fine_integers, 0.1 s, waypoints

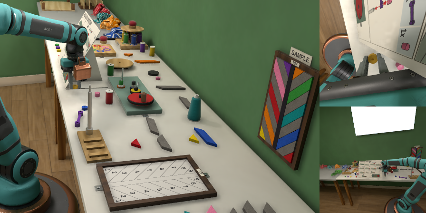R 381 135 37, -1 0 -100, 99 -15 -1, 25. Base. Camera -342 -1340 690, 58 71 -41, 79 -60 8
38067,13460,3651,-23844,-20409,97,2512,0,0,0

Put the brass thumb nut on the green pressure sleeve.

39816,10048,8675,-20922,-23417,66,149,-10,-38,-2
